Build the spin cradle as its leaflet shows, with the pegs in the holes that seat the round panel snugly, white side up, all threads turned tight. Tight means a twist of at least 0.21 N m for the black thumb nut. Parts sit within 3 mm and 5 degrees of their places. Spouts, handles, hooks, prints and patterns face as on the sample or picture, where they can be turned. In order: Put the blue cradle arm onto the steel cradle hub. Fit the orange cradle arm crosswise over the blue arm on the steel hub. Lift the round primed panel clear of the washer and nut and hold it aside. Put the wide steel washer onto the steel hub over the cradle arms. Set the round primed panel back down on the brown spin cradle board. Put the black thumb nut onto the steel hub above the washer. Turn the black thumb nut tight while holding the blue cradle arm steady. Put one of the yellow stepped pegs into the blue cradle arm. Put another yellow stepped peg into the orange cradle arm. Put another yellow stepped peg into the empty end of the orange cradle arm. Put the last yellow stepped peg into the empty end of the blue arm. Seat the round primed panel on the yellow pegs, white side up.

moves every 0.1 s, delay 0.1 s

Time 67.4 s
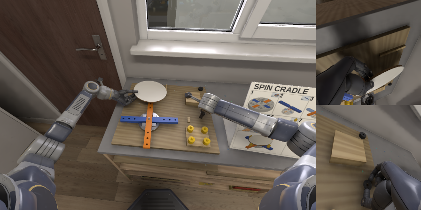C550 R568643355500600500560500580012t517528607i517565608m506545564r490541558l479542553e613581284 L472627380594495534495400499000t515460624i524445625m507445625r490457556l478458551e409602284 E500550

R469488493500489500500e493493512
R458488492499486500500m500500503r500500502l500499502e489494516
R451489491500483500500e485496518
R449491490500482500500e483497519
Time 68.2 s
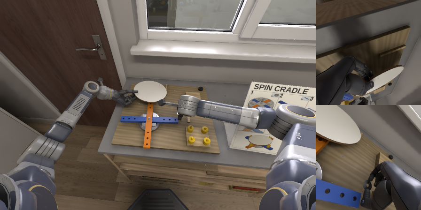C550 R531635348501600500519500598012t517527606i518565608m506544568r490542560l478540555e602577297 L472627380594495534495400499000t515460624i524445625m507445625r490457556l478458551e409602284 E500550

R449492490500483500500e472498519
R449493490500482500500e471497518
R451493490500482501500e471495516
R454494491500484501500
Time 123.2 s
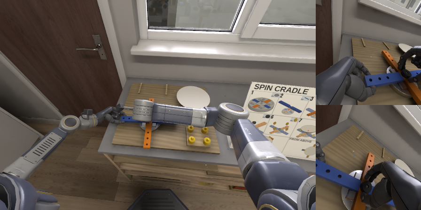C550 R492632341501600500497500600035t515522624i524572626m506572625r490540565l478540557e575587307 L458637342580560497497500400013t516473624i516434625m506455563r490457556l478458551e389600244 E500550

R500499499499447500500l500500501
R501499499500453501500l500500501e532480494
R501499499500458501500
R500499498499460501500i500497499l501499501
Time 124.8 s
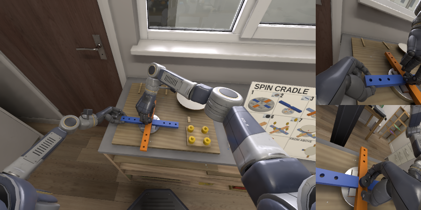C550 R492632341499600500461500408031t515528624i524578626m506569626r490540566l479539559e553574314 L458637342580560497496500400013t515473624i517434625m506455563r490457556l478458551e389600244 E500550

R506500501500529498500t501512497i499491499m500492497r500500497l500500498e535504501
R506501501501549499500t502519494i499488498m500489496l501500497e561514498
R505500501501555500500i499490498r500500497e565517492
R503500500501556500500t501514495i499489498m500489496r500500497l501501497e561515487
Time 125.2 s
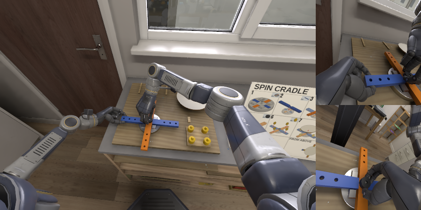C550 R492633341501600500435500424021t516534623i524575625m506566625r490540564l479539557e567577312 L458637342580560497496500400013t516473624i517434625m506455563r490457556l478458551e389600244 E500550

R501500500500555500500
R500499500500551501500t501515495m500491497r500500497l500500498e543504485
R499499500501546501500t501516494m500493498r500500497l500500498
R499499500501543501500t501518494m500494498l500500498
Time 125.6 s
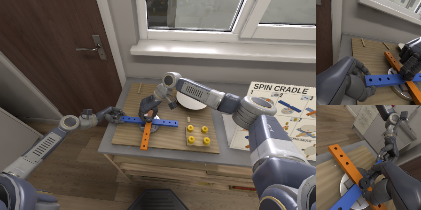C550 R493632341501600500400501493020t516532623i524572625m506563624r491540560l479539554e586579307 L457637342580560497497500400013t516473624i517434625m506455563r490457556l478458551e389600244 E500550

R498500499501541501500i498493499r499501497l500501498e515505491
R498500499501540501500e503525489 Lt505480495
R498500499501542501500t503518494m499495498l500501499e491541487
R497499499501545501500t506519494m499497499r500501499l500501499e478551485
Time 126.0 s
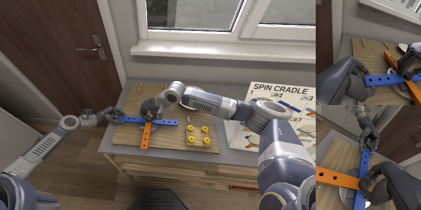C550 R493633341501600500415501552017t512533623i523570625m506560623r490541557l479540552e588588302 L457637342580560497497500400013t516473624i516434625m506455563r490457556l478458551e389600244 E500550

R497499499501538501500t508518494m500499500e475540489
R497499498501520501500t510514495i500498499m500498499r500501499l500501499
Rt508513496i500495499m500496499r500501499
Rt507510498i500496500m500497500
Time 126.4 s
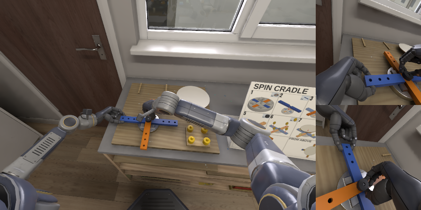C550 R493633341500600500445500583011t509537622i523566624m506558623r490541557l478541551e582598299 L457637342580560497497500400013t515473624i516434625m506455563r490457556l478458551e389600244 E500550

Rt507508499i500498500m500499501r500502499
R496498497t507506499m500501501r500501500
R496497497t507499500i500501500m500506501r500499502l501498502
R496495497t507491502i501504501m500512502r500498507l500499504
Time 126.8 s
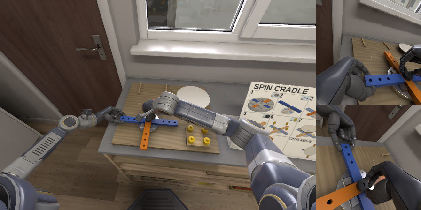C550 R493632341500600501445500584009t508537622i523565624m506556623r490543556l478542551e582598299 L457637342580560497497500400013t515473624i516434625m506455563r490457556l478458551e389600244 E500550

R497493497t507488502i501505501m500513502r500497507l501498508
R498491497t508489502i501505501m500510502r500499507
R499490498500500500500t507489500i500506500m500509500
R501491499t506492500i500505500m500506500r500500502l500500502
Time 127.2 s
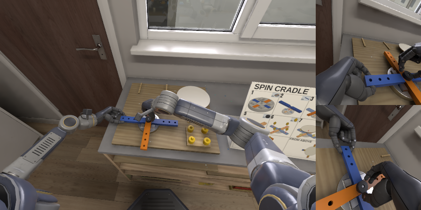C550 R493630341500600500445500583031t512523624i524570625m506569625r490540563l479539558e582597299 L457637342580560497497500400013t516473624i516434625m506455563r490457556l478458551e389600244 E500550

R502494499t501496500r500500501
R501496499t499501500
R501497499t498503500
hold
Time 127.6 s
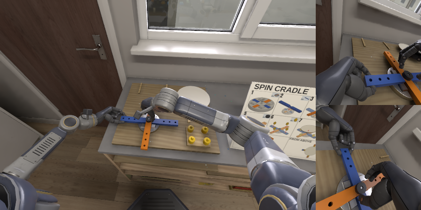C550 R492628341500600500445500583043t517517625i524574625m506575625r490540566l479539560e582596300 L457637342580560497497500400013t516473624i516434625m506455563r490457556l478458551e389600244 E500550

Rt499501500
hold
R501501498 Lt506480494i502520493
R500503496
R500505495t500503500i500499500m500499500
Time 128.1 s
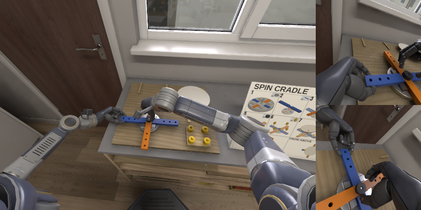C550 R492628341500600500445500583041t515519624i524574625m506575625r490540566l479539560e582596300 L458637342580560497496500400013t516473624i516434625m506455563r490457556l478458551e389600244 E500550

R500507495t500509498i499496499m500496499r500500499l500500499
R500508496t500503500i500498500m500499500r499500500l500499500
R501508498t500509498i500495499m500495499r500500498l500500498
R501506499t500496501i500501501m500500501r500500501l500500501
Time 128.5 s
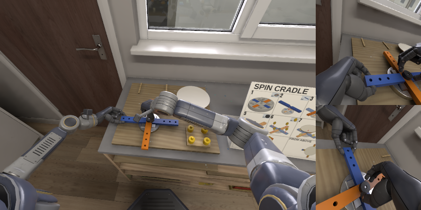C550 R492631339500600500445500583033t515524624i523572625m506572625r490540565l479539559e581598299 L458637342580560497496500400013t516473624i516434625m506455563r490457556l478458551e389600244 E500550

hold
Rt500494501l500500501
Rt500498500
hold
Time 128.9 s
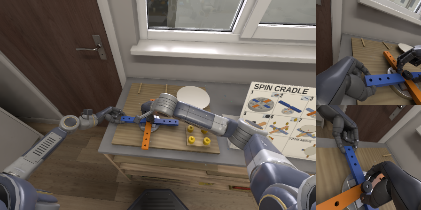C550 R492632339500600500445500583038t515520624i523573626m506572626r490540566l478539560e581598299 L458637342580560497496500400013t517473624i516434625m506455563r490457556l478458551e389600244 E500550

Rt500509500i500494500m500492500
Rt500512500m500490500
Ri500493500m500494500
R502500499t500499499i500493499m500500499
Rt501510497m500493497r500500499l501500499 Lt504480494
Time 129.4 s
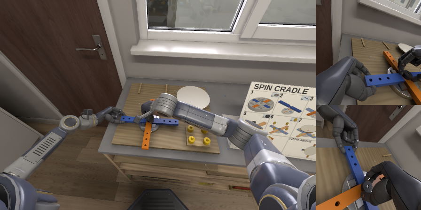C550 R492632339500600500445500583027t515525625i524566626m506568626r490540566l478539560e582598299 L458637342580560497496500400013t517473624i516434625m506455563r490457556l478458551e389600244 E500550

R501500499t502521493i499490497m500488495r500500497l501500497
Rt502525492i498489496m500486495
Rt501522494i498491497m500488496r500500497l501500497
Rt501521494r500500497l501500497
hold
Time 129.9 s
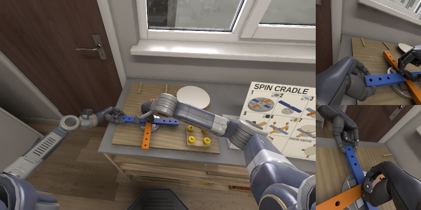C550 R492632339500600500445500583024t515527624i523565625m506566626r490540563l479539556e582598298 L458637342580560497496500400013t517473624i516434625m506455563r490457556l478458551e389600244 E500550

Rr500500497l500500498
Rr500500497l500500498
R501499499500507500500
R501499499500522500500r500501498l500501498
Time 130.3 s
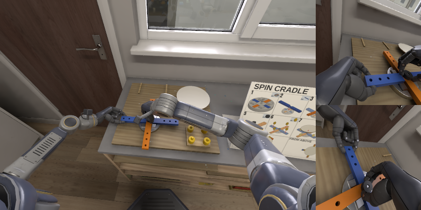C550 R492632339500600500448500586024t515527624i523565625m507567626r490540559l479539553e581599299 L458637342580560497496500400013t517473624i516434625m506455563r490457556l478458551e389600244 E500550

R501499499500533500500e475504506
R501499498500537500500
R501499498500536500500t502523493i499490497m499486495r499501499l500501499
R501499498500533500500t502526491i499488496m499485494e468500506
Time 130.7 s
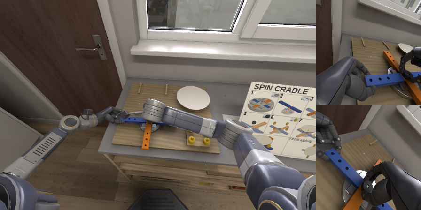C550 R492632339500600500492500600024t515527624i523565625m507567626r491541558l479540552e572601300 L458637342580560497496500400013t517473624i516434625m506455563r490457556l478458551e389600244 E500550

R501499498500529500500t503529490i498487496m499483493l500501499
R501499498500524500500r500501499
R501499498500516500500
R501499498500507500500r500502499
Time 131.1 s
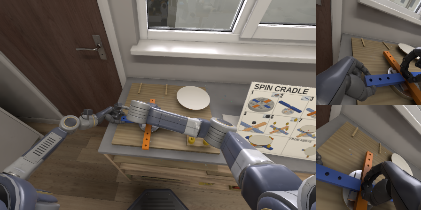C550 R492632339500600500534500594023t516528624i524565625m506567626r490542556l478541551e558601302 L458637342580560497496500400013t517473624i516434625m506455563r490457556l478458551e389600244 E500550

hold
Lt503480494
hold
R501499499500493500500
R501499499500478500500e521498500
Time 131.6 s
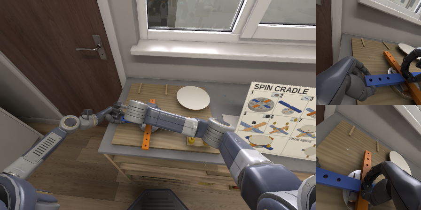C550 R492632339500600500535500594023t516528624i524565625m506567626r490543556l478541551e558601302 L458637342580560497496500400013t516473624i516434625m506455563r490457556l478458551e389600244 E500550

R501499499500468500500t500516495i499492497m500490496
R501499499500467500500t500502500i500499500m500499500
R501499499500471500500t500499500i500502500m500502500
R501499499500476500500t500498500i500503500m500503500e523496497
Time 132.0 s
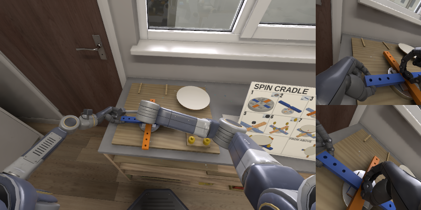C550 R492632339500600500495500600024t516527625i524566625m506567626r490543556l478541551e569601301 L458637342580560497497500400013t516473624i516434625m506455563r490457556l478458551e389600244 E500550

R501500499500480501500t500497500i500504500m500504500
R501500500500482501500t499495500i500505500m500505500r500499502l500499501
R501499499500482500500t499495499m500503499r500497503l500499503
R501499499500482500500t499498500r500498506l500499503
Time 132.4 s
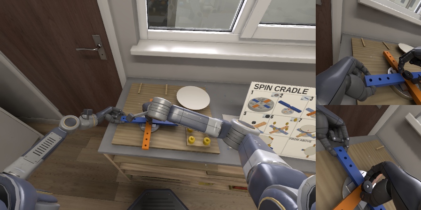C550 R492632339500600500463500593033t516523625i524570625m506572626r490543556l478541551e577600299 L458637342580560497496500400013t516473624i516434625m506455563r490457556l478458551e389600244 E500550

R501499499500485500500t499500500r500500504l501499505
Rr500500503
Rr500500502l500500503
R501500499500500501500r500500502l500500502
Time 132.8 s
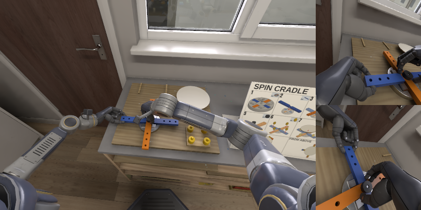C550 R492632339501600500445500583036t515521625i524572625m506573625r490541562l479540557e581599298 L458637342580560497497500400013t516473624i516434625m506455563r490457556l478458551e389600244 E500550

Rr500500502l500500502e502497501
Rr500500502
Rr500500502
hold
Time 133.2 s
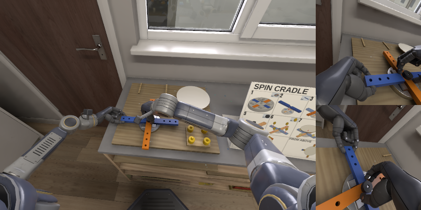C550 R492632339500600500445500583036t515521625i524572625m506573625r490541565l478540559e582598299 L458637342580560497497500400013t516473624i516434625m506455563r490457556l478458551e389600244 E500550

R502499500r500499501l501499501
R503499501t500506500i500492500m500493500
Ri500489500m500489500
Ri500494500
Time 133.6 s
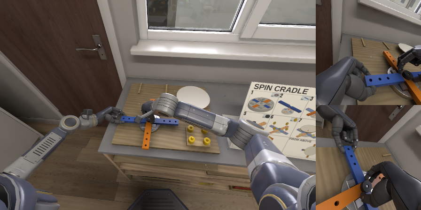C550 R493632339500600500445500583030t515524625i524569626m506569625r490540566l479539560e582598298 L458637342580560497497500400013t516473624i516434625m506455563r490457556l478458551e389600244 E500550

R501500499t500500499i500499500m500498500
Rt501512497i499495498m500497498r500500499l500501499
R501500498t502523493i498489496m500492496r500500497l500500498
Rt503532489i498484495m500487494l501500497
Rt502530489r500500497l501500497
